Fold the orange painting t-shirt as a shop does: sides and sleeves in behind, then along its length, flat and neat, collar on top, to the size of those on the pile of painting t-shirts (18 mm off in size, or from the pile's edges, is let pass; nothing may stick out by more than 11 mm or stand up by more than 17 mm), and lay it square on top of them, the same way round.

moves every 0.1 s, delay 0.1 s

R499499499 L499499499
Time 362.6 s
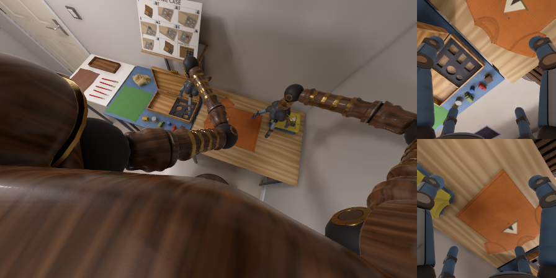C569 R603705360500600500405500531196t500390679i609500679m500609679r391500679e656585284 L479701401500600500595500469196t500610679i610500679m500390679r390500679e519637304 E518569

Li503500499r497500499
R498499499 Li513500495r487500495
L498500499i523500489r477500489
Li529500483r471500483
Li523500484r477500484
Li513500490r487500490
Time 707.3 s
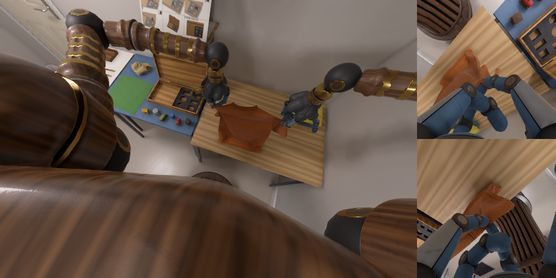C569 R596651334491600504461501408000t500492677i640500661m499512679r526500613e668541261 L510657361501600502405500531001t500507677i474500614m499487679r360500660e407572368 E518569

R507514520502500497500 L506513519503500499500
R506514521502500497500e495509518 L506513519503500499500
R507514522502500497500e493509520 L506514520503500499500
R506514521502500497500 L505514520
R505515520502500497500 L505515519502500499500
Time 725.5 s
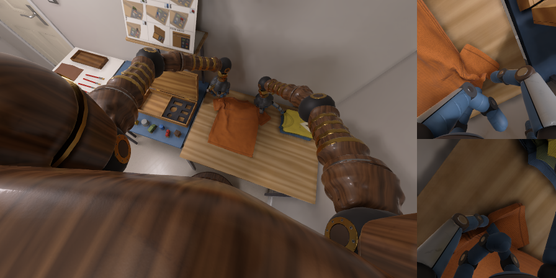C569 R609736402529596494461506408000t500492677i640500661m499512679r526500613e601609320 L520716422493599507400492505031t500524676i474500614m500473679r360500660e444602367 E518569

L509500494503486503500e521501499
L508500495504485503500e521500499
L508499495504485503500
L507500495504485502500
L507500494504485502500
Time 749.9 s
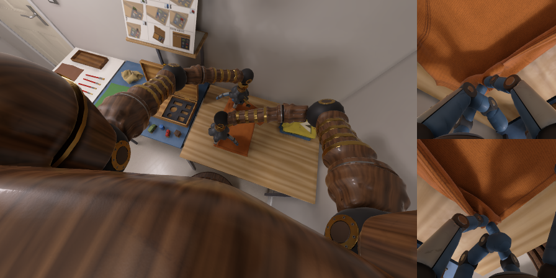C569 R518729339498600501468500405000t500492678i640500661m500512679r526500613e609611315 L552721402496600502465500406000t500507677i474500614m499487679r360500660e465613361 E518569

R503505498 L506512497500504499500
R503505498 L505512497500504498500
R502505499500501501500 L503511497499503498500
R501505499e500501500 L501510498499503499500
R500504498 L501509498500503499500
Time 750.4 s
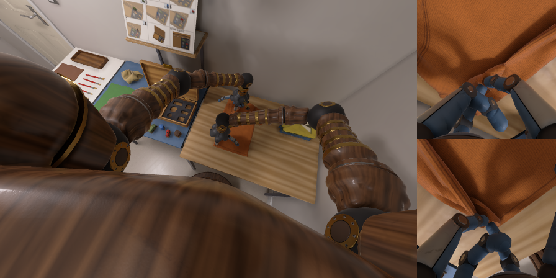C569 R520732339497600501467500406000t500492678i640500661m500512679r526500613e610612314 L555728401499600500459499409000t500507677i474500614m499487679r360500660e469617358 E518569

R500503499 L501508498500502499500
L500504499500501499500
hold
L499499499
hold
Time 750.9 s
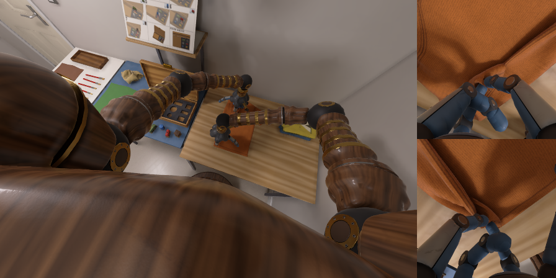C569 R520733339497600501467500406000t500492678i640500661m500512679r526500613e610612314 L556731401500600499456500410000t500507677i474500614m499487679r360500660e470618357 E518569

hold
hold
R499500499
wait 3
R499498499501500501500 L498496499500500501500
R498496499501500502500 L497494500e505494502
R497494500501500503500 L496493500501500502500
R496494500501500503500 L495492500501499502500
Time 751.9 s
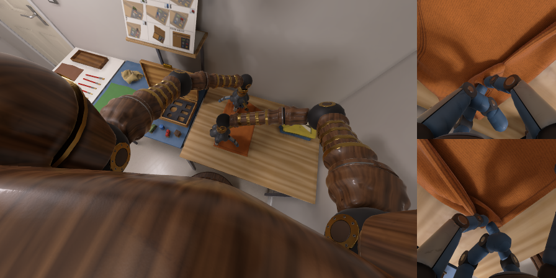C569 R519733339495600502467500406000t500492678i640500661m500512679r526500613e610612314 L555730401499600500456499410000t500507677i474500614m499487679r360500660e470617358 E518569

R496495500501500503500 L494493500501499503500
R495495501501500504500 L493493501501499503500
R494496501501500504500 L493494501501499503500
R494497501501500504500 L492496502
R494498501502500503500 L492497502501499502500
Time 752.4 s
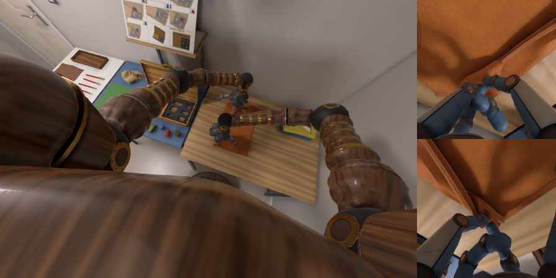C569 R517730340489599503467500406000t500492678i640500661m500512679r526500613e613612312 L552727402494600502458499409000t500507677i474500614m499487679r360500660e469615359 E518569

R494498501502500503500 L492498502501499503500
R494498500501500503500 L493498501
R496499500 L494498500500500502500
R497499500500500501500 L496499500
hold
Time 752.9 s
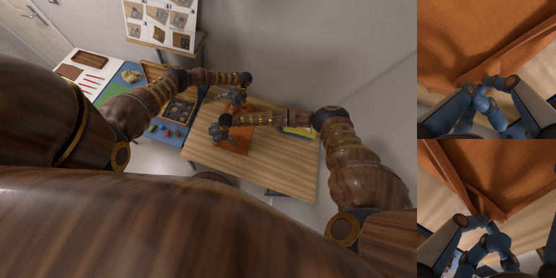C569 R513730341484599505467500406000t500492678i640500661m500512679r526500613e614614311 L548726404490600502459498409000t500507677i474500614m499487679r360500660e468615360 E518569

R500500499
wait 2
R500499499
hold
L499498499
R499498499 L497495500
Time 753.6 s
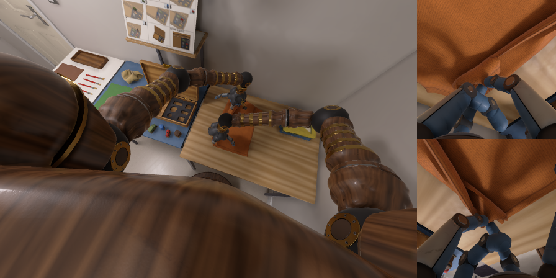C569 R513730341483598505467500406000t500492678i640500661m500512679r526500613e614614311 L548726404490599502459498409000t500507677i474500614m499487679r360500660e468615360 E518569

R497497500501500501500 L495492500501499500500
R496496500 L493490501
R496496500500500501500 L492488502500499501500
R495496501500500501500 L490487503
R495496501501500502500 L490488503501499501500e496492506
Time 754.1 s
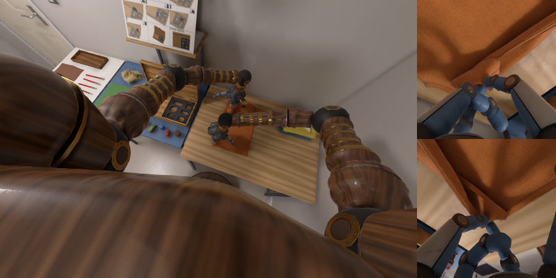C569 R512728341482598506467500406000t500492678i640500661m500512679r526500613e614614311 L545722405489599503460498408000t500507677i474500614m499487679r360500660e464613361 E518569

R494496500501500502500 L489489504
R494497501501500502500 L488489503500499501500
R494498501501500502500 L486490504500498502500
R494499501501500502500 L485492505
R494499501 L486493504501499501500
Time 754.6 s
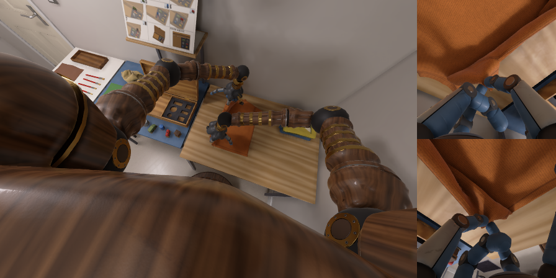C569 R509727342479597507467500406000t500492678i640500661m500512679r526500613e614614310 L539716407487599504462499407000t500507677i474500614m499487679r360500660e458609364 E518569

R494500501501500502500 L485493504501499502500
R493500500 L485494504500499502500
R494500500500500502500 L486495504500499501500
R494500500 L486496504500499501500
R495500501501500501500 L487497504501499501500e496496502
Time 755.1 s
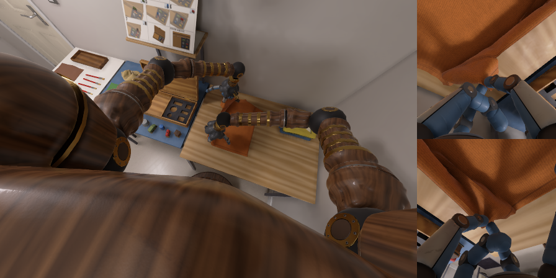C569 R505727343475597508467499406000t500492678i640500661m500512679r526500613e613616310 L531713410485599504464499407000t500507677i474500614m499487679r360500660e452608365 E518569

R496500500501500501500 L489498503501499501500
R497500500501500501500 L491498502
L495498500
hold
hold
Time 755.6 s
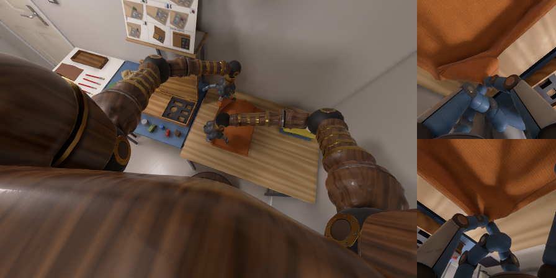C569 R503727344474596509467500405000t500492678i640500661m500512679r526500613e612617310 L525713412484599505465499406000t500507677i474500614m499487679r360500660e448607365 E518569

L501499499
hold
L500499499
hold
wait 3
L499499499500503502500
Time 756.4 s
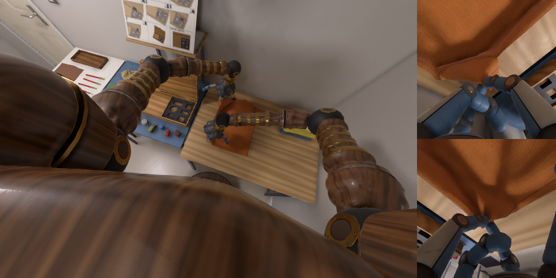C569 R503727344474596509467500405000t500492678i640500661m500512679r526500613e612617310 L525713412484599505465499406000t500507677i474500614m499487679r360500660e448607365 E518569

L498500499500506505500
L497500499500508506500
L496500500500509507500
L495501500499510508500
L496501499499511509500
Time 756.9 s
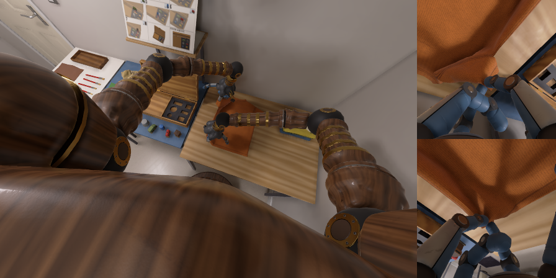C569 R503727344474596509467500405000t500492678i640500661m500512679r526500613e612617310 L523713413476597507455495411000t500507677i474500614m499487679r360500660e452606366 E518569

L495501500500512509500
L495501500500511508500
L494501500500508507500
L494502500499505505500
L494502500499504504500e510499499
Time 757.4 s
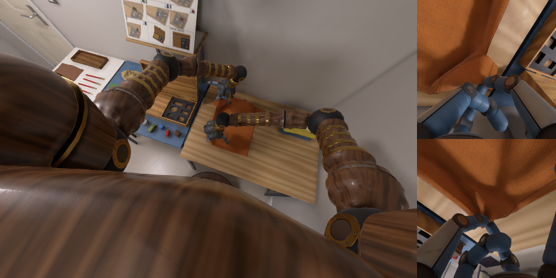C569 R503727344474596509467500405000t500492678i640500661m500512679r526500613e612617310 L520714413464592512440486422000t500507677i474500614m499487679r360500660e459605366 E518569

L494502500500504504500e509499499
L495502500500504503500e508500499
L496502499499503503500
L496501499499503503500
L496502499500503503500
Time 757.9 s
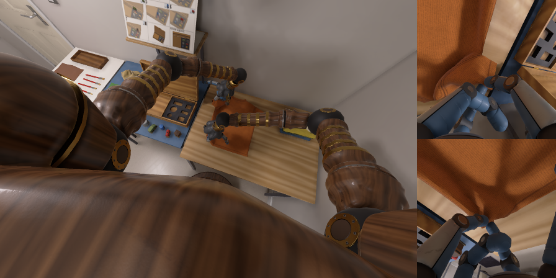C569 R503727344474596509467500405000t500492678i640500661m500512679r526500613e612617310 L517716414458590513435481426000t500507677i474500614m499487679r360500660e462604366 E518569

L496502500500502502500
L497501499500502502500
L502498498
R501499498 L507495497501501499500
R503499498 L511494497
